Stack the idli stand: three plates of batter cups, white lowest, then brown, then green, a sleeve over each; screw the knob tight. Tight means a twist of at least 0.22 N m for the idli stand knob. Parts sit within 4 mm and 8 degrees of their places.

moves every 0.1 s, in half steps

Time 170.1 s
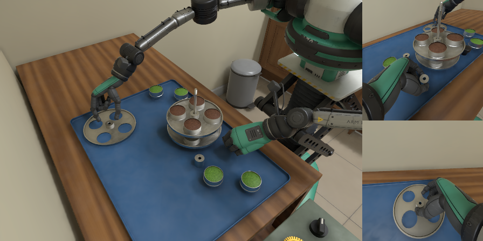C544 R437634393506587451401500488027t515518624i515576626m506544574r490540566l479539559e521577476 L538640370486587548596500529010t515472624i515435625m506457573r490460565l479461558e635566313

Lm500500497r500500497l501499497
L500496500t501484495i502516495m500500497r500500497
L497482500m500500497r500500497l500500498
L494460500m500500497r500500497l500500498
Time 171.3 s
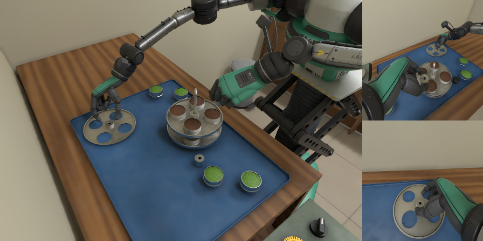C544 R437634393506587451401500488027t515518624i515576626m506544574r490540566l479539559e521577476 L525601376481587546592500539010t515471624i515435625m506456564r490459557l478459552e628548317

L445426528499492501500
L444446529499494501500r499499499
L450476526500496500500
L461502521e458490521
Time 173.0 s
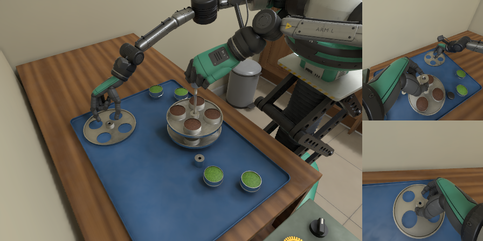C544 R437634393506587451401500488027t515518624i515576626m506544574r490540566l479539559e521577476 L509592384478586545590500544010t515471624i515435625m506456563r490458556l478458551e612542324

L503508500
L501508499
L500508500
L500508500
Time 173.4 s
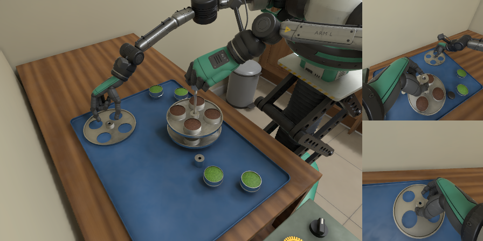C544 R437634393506587451401500488027t515518624i515576626m506544574r490540566l479539559e521577476 L509594384478587545590500544010t515471624i515435625m506456563r490458556l478458551e612543324

L501506501
L501506501
L501508501
L500508500
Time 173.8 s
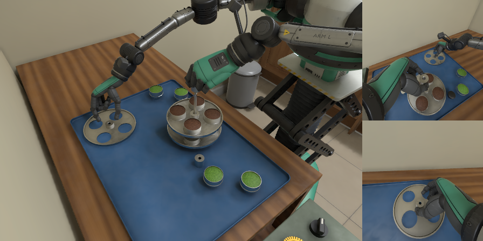C544 R437634393506587451401500488027t515518624i515576626m506544574r490540566l479539559e521577476 L509596384478586545590500544010t515471624i515435625m506456563r490458556l478458551e611543324

L501506499
hold
hold
L501500501
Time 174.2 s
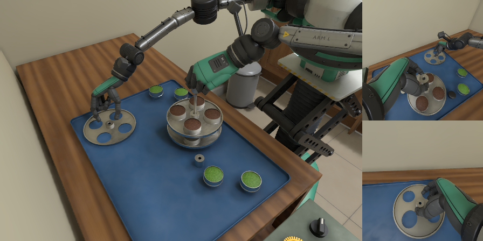C544 R437634393506587451401500488027t515518624i515576626m506544574r490540566l479539559e521577476 L509596384478586545590500544010t515471624i515435625m506456563r490458556l478458551e611544324

hold
L500508500
L500522500
L500540500e492512500
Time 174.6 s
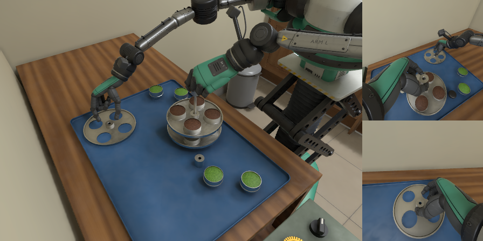C544 R437634393506587451401500488027t515518624i515576626m506544574r490540566l479539559e521577476 L509600384478587545590500544010t515471624i515435625m506456563r490458556l478458551e611545324

L500556500e490518499
L501564501e487522499
L501560501500498500500
R501504501 L500548500
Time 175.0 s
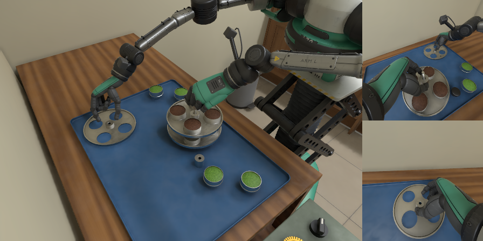C544 R437634393506587451401500488027t515518624i515576626m506544574r490540566l479539559e521577476 L509613384478587545590500545010t515471624i515435625m506456563r490458556l478458551e608549324

R501518501 L501534499
R500528503t500504500i500494500 L501520499
R501530501 L500512500
R500520500t500510500i500489500 Lt500492498i501508498
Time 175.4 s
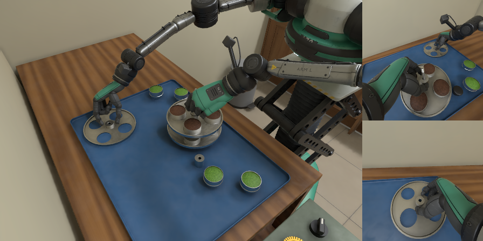C544 R437639394506587451401500488022t515520624i515572626m506544574r490540566l479539559e521580475 L509617384478587545589500545010t515471624i515435625m506456563r490458556l478458551e607553324

R501508499t500511500i500487500m500500501 L501500501t501500500i500501500
Rt500511500i501488500 Lt500501500i500499500
Rt500508500i500497499 Lt500502500i500498500
Rt500505498i501492497m500500499 Lt500502500i500498500
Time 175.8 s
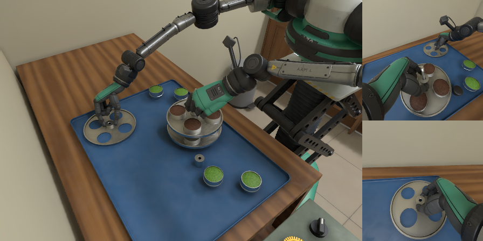C544 R437640394506587451401500488012t515527625i515564627m506544575r490540566l479539559e522580474 L509617384478587545589500545013t515473624i515433625m506456563r490458556l478458551e607553324

Rt501511496i502485494m500500497r500500497l500500498 Lt500502500i500498500
Rt501515494i503480493 Lt500505500i500495500m500501504r500500503l501502502
Rt502516495i503482494m500500497r500500497l501500497 Lt500505500i500495500m500500506r500501504l500501503
Rt502518495i503482494m500500497r500500497 Lm500499507r501503504l501502506
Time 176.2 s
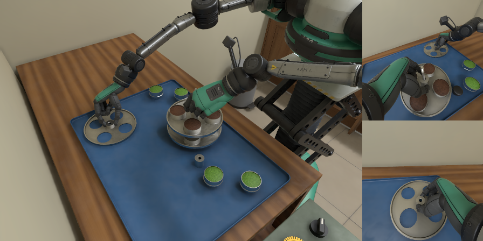C544 R437640394506587451401500488011t515527624i515562625m506544571r490540563l479539557e522580474 L509617384478587545589500545020t515478624i515428625m506456567r490458559l478460554e607553323

Rm500500497l501501498 Lt500503500m500500506r500501505
R506490500m500500497r500500497l500500498 L503492491m500501505l500500503
R513474498 L505476480m500501504r500500504l500500502
R527452498m500500497r500500497l500500498e488458538 L512464459496508499500r500500502l500500502
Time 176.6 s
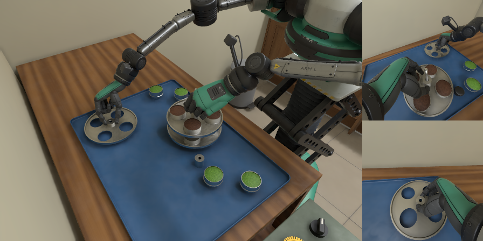C544 R439637393506587451401500488011t515527624i515562625m506544568r490540560l479539554e521578476 L510614381478587545590500544023t515480624i515427625m507457573r490460564l478460558e609552323

R541432498e490442551 L517462433487520493500r500500502
R551418496e492440551 L520472413479530490500r500500502
R555410495m500500497r500501498l500501498 L521492406473540491500
R556408493 L520520408469546492500t500506501i500494500
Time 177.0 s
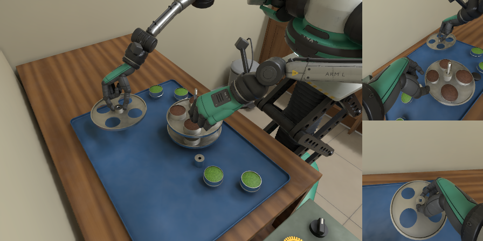C544 R448622392505587451401500488011t515527624i515562625m507544566r490540558l479540553e519566487 L514610364491593535597500526023t515480624i515427625m507457574r490460566l478461559e618548320

R556406493 L517542416466548495500t500512501i500488500
R556406493m500501498r499501499l500501499e506452531 L517558428466548498500t500512500i500488500e507522493
R558408495499500499500e508452527 L517566433466546501500
R561410495e509456522 L514560442470538502500
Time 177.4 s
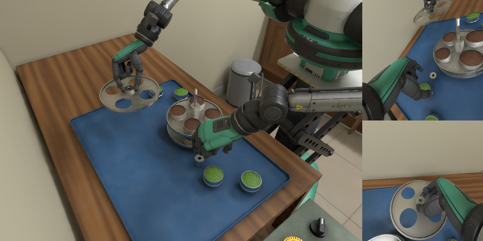C544 R460602391505587450401500489011t515527624i515562625m507545563r490542556l478541551e521556494 L517622346500599512600500492040t515491624i515415625m506457574r490460566l478460559e620553318

R565414493r500502499 L515552453479526502500
R576428490 L509534467487516502500
R593454490 L507522481493510502500
R602474490e509476514 L501510490
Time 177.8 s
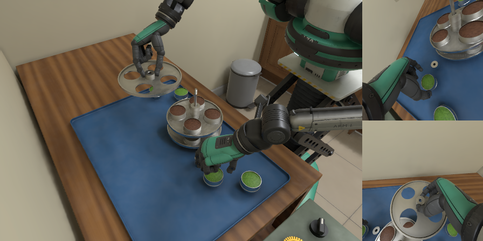C544 R480588389505587450401500489012t515527624i515562625m507545563r490543556l478541551e523550499 L520631338500600500597500477042t515492624i515414625m506457574r490460566l478460559e621557317

R604490490e507478507 L501504496499502501500
R603502488 L503502497
R597512488
R582514490
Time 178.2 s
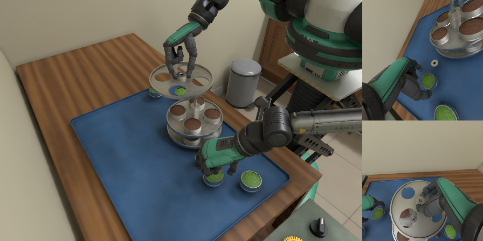C544 R501589387505587450401500489012t515527624i515562625m507545563r490543556l478541551e524546499 L520631337500600500597500477042t515492624i515414625m506457574r490460566l478460559e622558317

R559516493
R537514496
R521510498e500498494
R513506498e501494496
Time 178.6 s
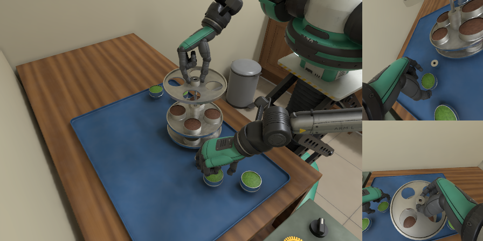C544 R508592386506587450401500489012t515527624i515562625m507545563r490543556l478541551e523546498 L520631337500600500597500477042t515492624i515414625m506457574r490460566l478460559e622558317

R508502500
L500498500
hold
hold
hold
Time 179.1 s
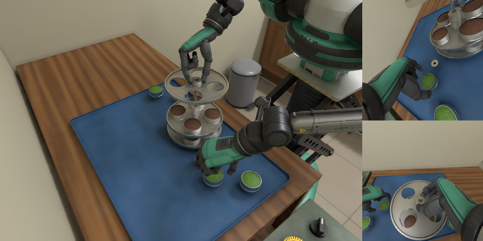C544 R509592386506587450401500488012t515527624i515562625m507545563r490543556l478541551e523546498 L520631337500600500597500477042t515492624i515414625m506457574r490460566l478460559e622558317

R500500500
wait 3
R500500500500498500500
R500506500500496500500
R499510501500494500500
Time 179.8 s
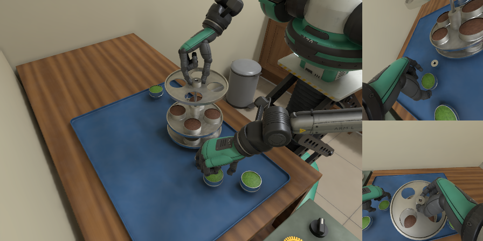C544 R509593386507587450401500487012t515527624i515562625m507545563r490543556l478541551e523546498 L520631337500600500597500477042t515492624i515414625m506457574r490460566l478460559e622558317

R497510500500492500500
R499508499500492500500
R500508500
R503506500
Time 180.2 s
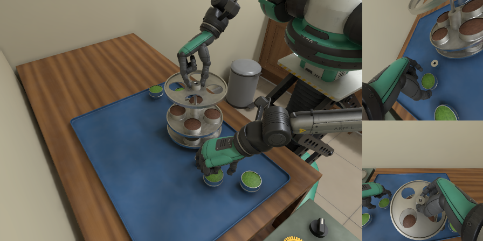C544 R508595385509587451402500482012t515527624i515562625m507545563r490543556l478541551e523548499 L520631337500600500597500477042t515492624i515414625m506457574r490460566l478460559e622558317

R503506500
R500506500
R500508500
hold
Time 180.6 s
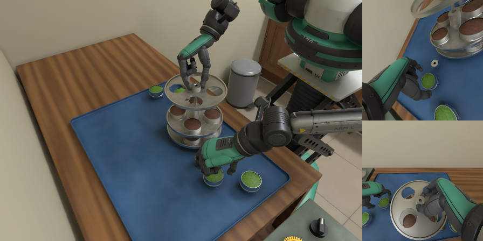C544 R508597385509587451402500482012t515527624i515562625m507545563r490543556l478541551e523549499 L520631337500600500597500477042t515492624i515414625m506457574r490460566l478460559e622558317

R501502501
hold
hold
hold
R500514500
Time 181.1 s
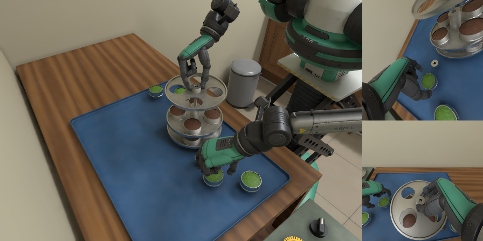C544 R509598385509587451402500482012t515527624i515562625m507545563r490543556l478541551e523549499 L520631337500600500597500477042t515492624i515414625m506457574r490460566l478460559e622558317

R500532500
R500546500e496516493
R501548501e497512492 L500502500
R503540500e497512492 L500514500
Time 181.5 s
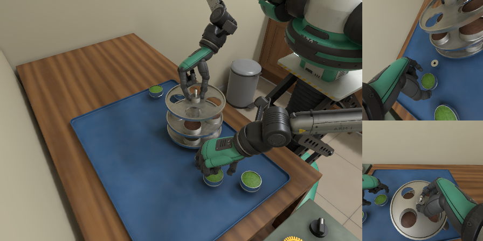C544 R509608385509587451402500482012t515527624i515562625m507545563r490543556l478541551e522552498 L519632337500600500597500477042t515492624i515414625m506457574r490460566l478460559e622558317

R501528501e497514497 L500526500t500497500i500503500
R499516501 L501532501t500495500r500500499
R500508500t501514496i502487496 L499526501t501490500i501508500m500500498r500500498l501500498
R500502500t501505499i501496499 L500516500t500495500i500504500m499500500r500500499l501500500
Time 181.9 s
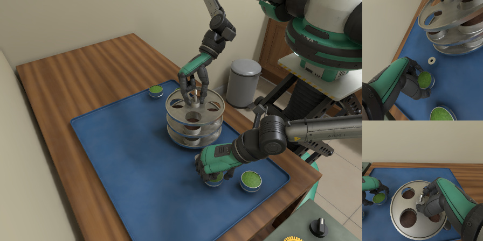C544 R508611385509587451402500482012t515527624i515563625m507545563r490543556l478541551e521554497 L520638337500600500597500477033t515486624i515419625m506456573r490460565l479460558e620560317

Rt500499500i500501500 Lt500492500i500508500m500500501r500500501
Rt500499500i500501500 Lt499500500i500503500m500500501r500500501
Rt500498500i500501500 Lt501493499i501509499m500500499r500500499l500500499
Rt500498500i500502500 Lt501487498i501515498m500500497r500500497l500500497
Rt500494500i500507500m500500502r500499501l500499501 Lt502483498i502516498m500500497
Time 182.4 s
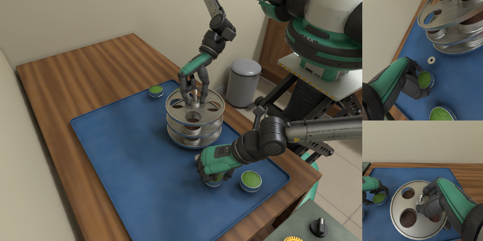C544 R508611385509587451402500482015t515525624i515565626m507545563r490543556l478541551e521554497 L520638337500600500597500477030t515485624i515422625m506456573r490460565l479460558e620560317

Ri500508500r500499502l501498503 Lt501482497i502518497m500500497r500500497
Rt500497500i500506500m500498507r500498506l501498505 Lt501481497i502518497m500500497r500500497l501499498
Ri500502500m500498508r500499504 Lm500500497l501499498
R500498503t500501500m500499508r500497504 L499496501m500500497r500500497l501499498
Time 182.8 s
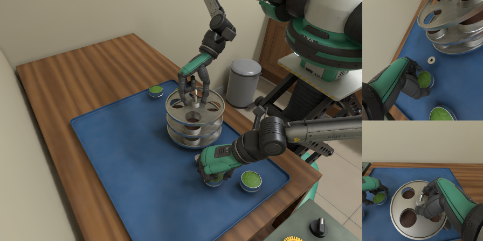C544 R508611385509587451402500482023t515520624i515573626m507543569r490541560l479539555e521554497 L520638337500600500597500477030t515484624i515422625m506456569r490460561l479460555e620560317

R499484513m500500505r500499505l500500502 L496482507m500500497r500500497l500500498
R496470530501500501500 L493460516
R490464557504498501500l500500502 L488432527m500500497r500499497l500500498
R486470581510496501500r500500502l500500502 L485412536e493464507
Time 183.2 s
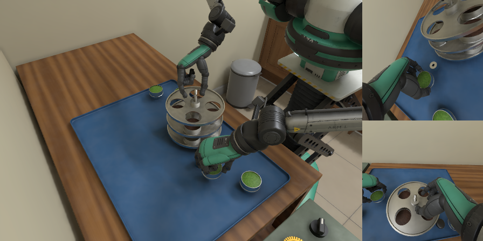C544 R508607390509587452402500482022t515521624i515572626m507543573r490540565l479539557e523553504 L518632339500600500597500477030t515484624i515422625m506456566r490460559l479460553e620557317

R482496594514494503500r500500501 L482402541e486454512
R481526598517492503500t500498500i500502500l500500502 L481400543m500499498r499499499l500499499
R480552589518492504500t500492500i500508500e527518565 L480404550
R480568578518492504500t500487500i500513500 L477412558
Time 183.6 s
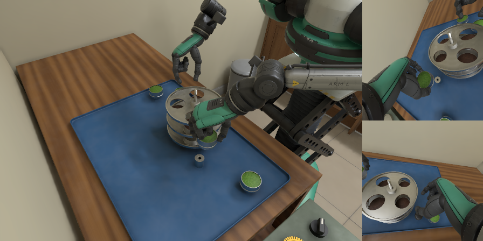C544 R503611412509593463403500477025t515519624i515575626m507543574r490540566l478539560e529555521 L514609350500600500597500477030t515484624i515422625m506456563r490459557l478459551e617548320

R480574570518492504500t500488500 L474442570r500498499
R481574565516494504500 L472472578e454472531
R485562553513496504500 L477498570e458478529
R489546540509496503500i500501500 L483510553
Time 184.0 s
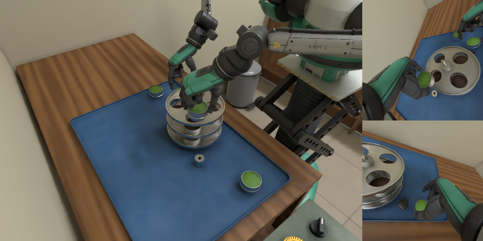C544 R500624425508596473404500473041t515508624i515585626m507543574r490540566l478539560e533561528 L509601364500600500597500477030t515484624i515422625m506455563r490457556l478458551e609542326

R493528524504498501500 L491514533500500500500
R496514513 L495510517
R499508507503500500500 L499506507
L499502504
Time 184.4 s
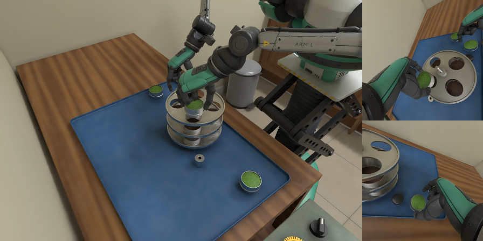C544 R498630430507597477404500471043t515507624i515586626m507543574r490540566l478539560e535562530 L507604370500600500597500477030t515484624i515422625m506455563r490457556l478458551e605542328

L500500503
hold
hold
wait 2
L500512500
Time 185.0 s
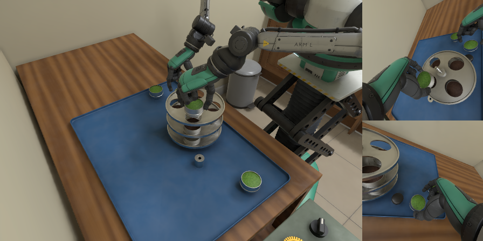C544 R498630430507597477404501471043t515507624i515586626m507543574r490540566l478539560e535562530 L507604371500600500597500477030t515484624i515422625m506455563r490457556l478458551e605542328

R500502500 L499524499
R500514500 L499530499
R500526500t500503500i500499500e496500496 L500526497
R501530501 L500518497
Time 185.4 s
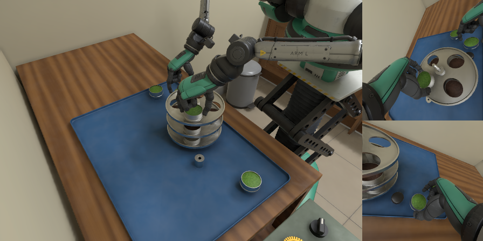C544 R498634431507597477404501471042t515507624i515586626m507543574r490540566l478539560e534563529 L506610370500600500597500477030t515484624i515422625m506455563r490457556l478458551e604544328

R503524500t500508500i500494500m500500499r500500498l501500498 L500508497t501486498i501514498
R503516500t500504500i500497500m500500501r499500500l501500500 L500504497t500495500i500505500
Rt500508500i500492500r500500501 Lt500501500i500499500
Rt500510500i500489500r500500501l500500501 Lt499501500i500499500
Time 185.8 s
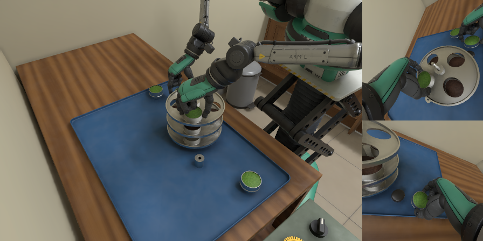C544 R498637430507597477404501471034t515514624i515581626m507543574r490540566l479539559e533563529 L506611370500600500597500477032t516485624i515421626m506455563r490457556l478458551e604545328

Rt500510500i500488500 Lt499502500i500498500
Rt500502500i500497499 Lt499502500i500498500
Rt501509499i501491498m500500497r500500498l500500498 Lt500506500i500495500m500500502r500501501l500501501
Rt501516497i502485497r500500497l501500497 Lt500505500i500495500m500501506r500501502l500501504
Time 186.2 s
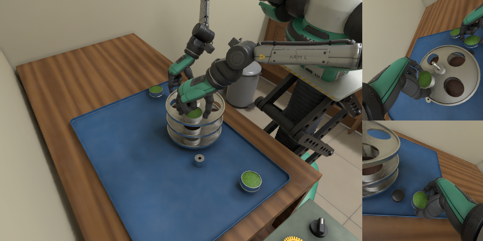C544 R498637430507597477404501471031t515515625i515578625m507543574r490540566l479539559e533563529 L506611370500600500597500477036t515488624i515418626m506455563r490457556l478459551e604545328

Rt501517497i502484497m500500497 Lr500502506l500501503
Rt501519497i502481497m500500497r500500497l501501497 Lm500500506r500501504l501501506
R500496500m500500497r500500497 L501498499m500500506r500503504l501501504
R503480494500502500500m500500497l500500498 L505486489r500502503l501501504
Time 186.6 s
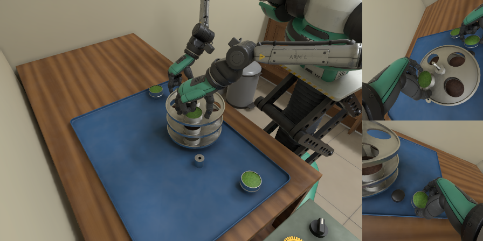C544 R498637430507597477404501471029t515516625i515578625m507543570r490540562l479540556e534563529 L506611370500600500597500477041t515492624i515415626m506456571r490459561l479460557e604545328

R505458489499506501500m500500497r500500497l500500498 L508472474500498500500r500501503l500500502
R510432479499510501500 L517462450500486500500r500500502
R515410470500514500500m500500497r500501497l500501498e488464478 L530464429500470500500m500500501r500500502l500500501e548480482
R519400463501518499500e484454465 L542478419499458499500r500500502e556478482
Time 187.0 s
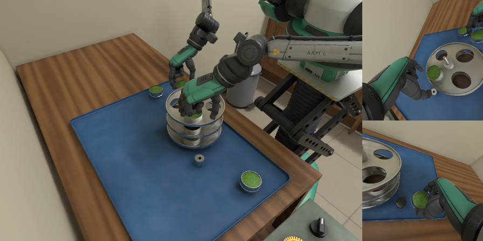C544 R500624426505597476402500478029t515516625i515578625m507543567r490540559l479540554e532559526 L510604360500600500599500488041t515492624i515415626m506456574r490461564l478461559e611543324

R522398457503522500500m500500497r500501498l500501498e481452454 L549496420499450499500t500501500i500499500r500499501e558480483
R523404450500522500500e479448441 L551512430499446501500r500499501
R524414443500522500500 L551524441499446501500
R527444429500520500500m500501499r499501499l500501499 L554538452499446499500e534522482
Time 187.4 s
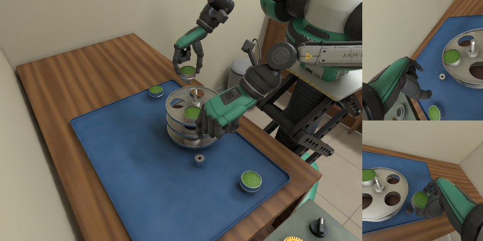C544 R505603416502597476400500494029t515516625i515578625m507543564r490541557l478541552e528548514 L521606345499600500597501526042t515492624i515414626m506456574r490460566l478461560e623540321

R528474419500516500500 L554548461499444499500e525530483
R526500427500512500500 L555556466499444499500e515528487
R519512446500508500500m500501499r500502499 L553560474499446499500e510534487
R511514469500506500500 L555564481499448499500e505534489
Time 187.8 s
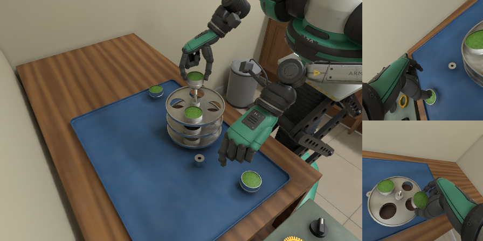C544 R510601402499597476400500504030t515516625i515578625m507544563r490542556l478542551e524543496 L531616337500600500581500558042t515493624i515414626m506456574r490460566l478461560e627547317

R507510484 L555562483499454499500e503532491
R504504493 L544550489499464499500e503528491
R501502496 L532538492500476500500e506532494
L521526495500486500500
